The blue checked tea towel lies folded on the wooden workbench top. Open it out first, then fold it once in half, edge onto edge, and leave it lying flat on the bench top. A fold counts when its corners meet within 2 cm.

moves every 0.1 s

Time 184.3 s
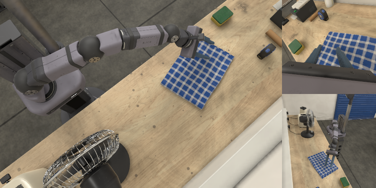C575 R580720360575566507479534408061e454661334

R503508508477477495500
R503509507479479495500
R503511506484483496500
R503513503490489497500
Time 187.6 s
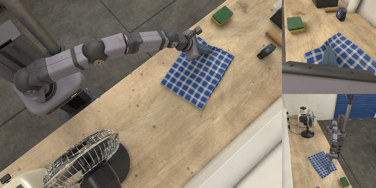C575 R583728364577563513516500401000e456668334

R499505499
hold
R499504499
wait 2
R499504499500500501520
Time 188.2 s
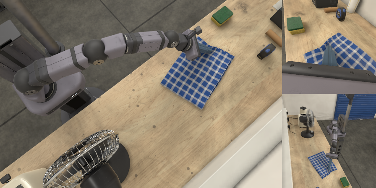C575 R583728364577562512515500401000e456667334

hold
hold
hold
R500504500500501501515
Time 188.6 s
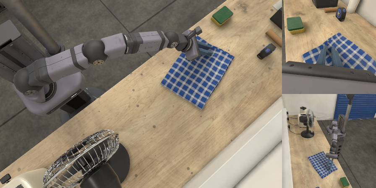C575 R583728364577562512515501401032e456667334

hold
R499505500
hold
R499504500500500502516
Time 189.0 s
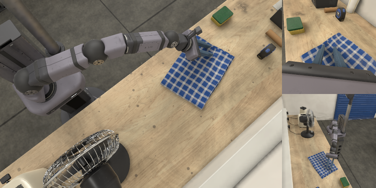C575 R583728364577562512515501401047e456667334

hold
R499504500500500501500
hold
R499504500500500501514
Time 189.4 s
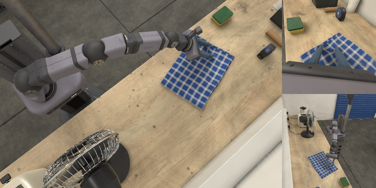C575 R583728364577563512515501401062e456668334

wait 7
R499505500
hold
hold
R499493500501501501496
R498485501504503502500
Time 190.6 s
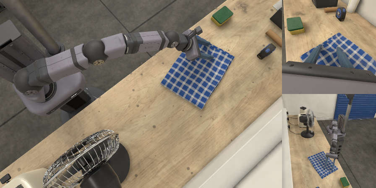C575 R583728364577563513515501401063e456667334

R497482502513508503500
R496484503522513505500
R496487504527515506500
R496489504528516507500
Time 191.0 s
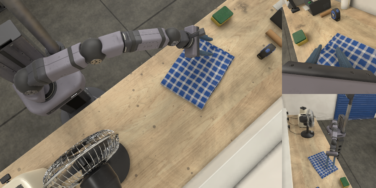C575 R581720365575563518498530405059e455662333

R495492504528516508500
R495494505527515508500
R495496505527515509500
R496496504527516510500
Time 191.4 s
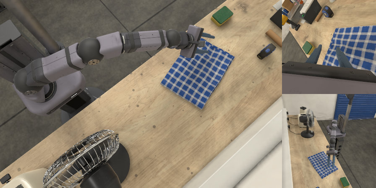C575 R579717368573563526471564428059e454659330

R496497504526515511500
R495499504526515511500
R495499505526515511500
R495500505525515512500
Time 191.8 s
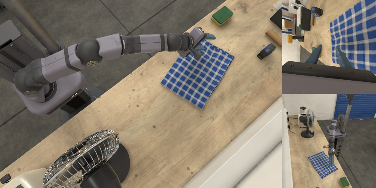C575 R577716369570562534447578467059e454657329

R496500504525515514500
R496501504525515514500
R495503504525515514500
R495504505524515515500
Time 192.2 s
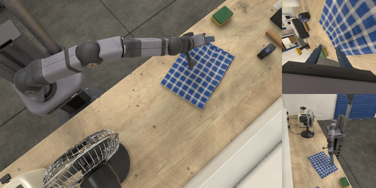C575 R575717371566562542429569511059e454657327

R495503505524515516500
R495505504523514517500
R494507503523514518500
R494508503522515518500
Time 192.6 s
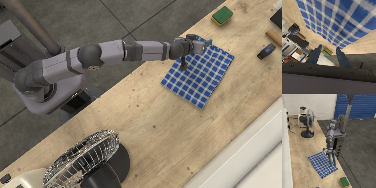C575 R573719373561561550422539548059e455659325

R494509502521514518500
R494509502519513517500
R496511502515509512500
R499514502509506507500
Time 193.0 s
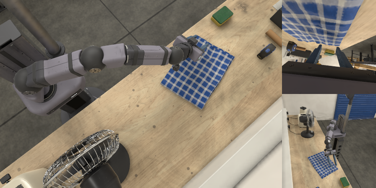C575 R571722374557561555427507568059e457661324

R501515502504503504500
R502513503
R501508502
hold
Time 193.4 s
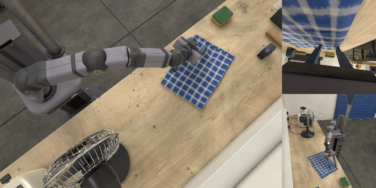C575 R571728375557560556430499571059e458665324

hold
hold
hold
R500502501
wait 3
R500502500
R500502500500500500490
R500502500500500500490
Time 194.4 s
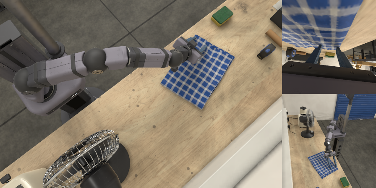C575 R571728375557560556430500571054e458665324

hold
hold
R500502501500499501490
R500502501500499501490
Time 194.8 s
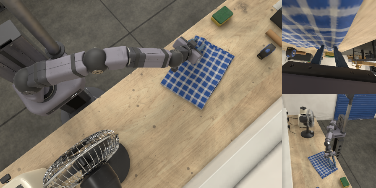C575 R571728375557560557429500571040e458665324

R500503500500500500490
R500502500500500500490
R500502500499500501490
R500502500499500501490
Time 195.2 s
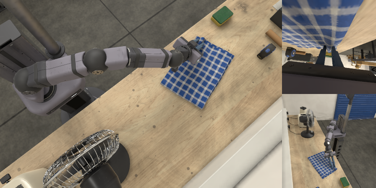C575 R571728375556560557429500571021e458666324

R500502500500500500491
hold
R500503499500500500493
R500502499499500500493
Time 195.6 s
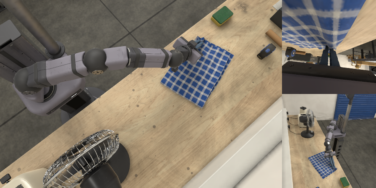C575 R571728375557560557429500571007e458665324

hold
R500502500
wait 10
R500503500
hold
hold
